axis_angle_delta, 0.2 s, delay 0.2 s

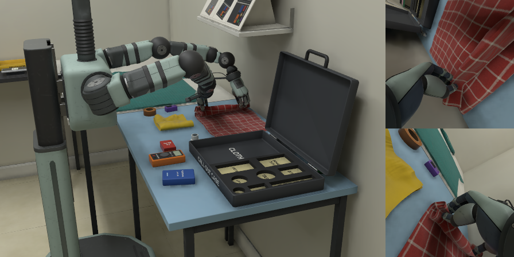R 517 118 839, 18 22 -96, 4 97 23, 0, tips 13 35 103, 18 47 105, 4 47 105, -10 42 103. L 687 101 838, 27 25 -93, -12 97 23, 0, tips 14 -35 103, 18 -48 105, 3 -47 105, -11 -44 102. Base. Camera -77 -1637 1484, 28 89 -37, 95 -31 -2

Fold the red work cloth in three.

right position: 0.0 1.7 2.0; rotation: -0.95 0.10 -0.28 2.7; thumb: 0.0 0.4 -0.1; index: 0.0 -0.4 -0.1; middle: 0.0 -0.2 -0.1; ring: 0.0 0.0 0.0
left position: -0.1 1.6 1.6; rotation: -0.96 0.09 0.28 3.2; thumb: 0.0 -1.2 -0.5; index: -0.1 0.8 -0.3; middle: 0.0 0.3 -0.1; ring: 0.0 0.0 0.0
base: 0.0 0.0 0.0
